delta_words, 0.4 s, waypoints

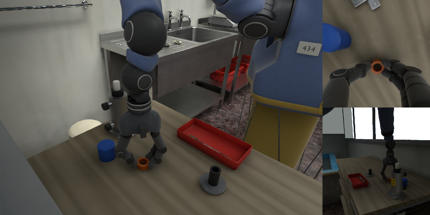R -48 450 452, 1 100 0, 97 -1 26, 26, tips 0 -24 176, 15 23 177, -15 25 178. Base. Camera 474, 1 51 86, 100 -2 0

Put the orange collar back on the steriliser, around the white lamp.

R up 5 close 15t500513496i500492497m500489497 B500500500
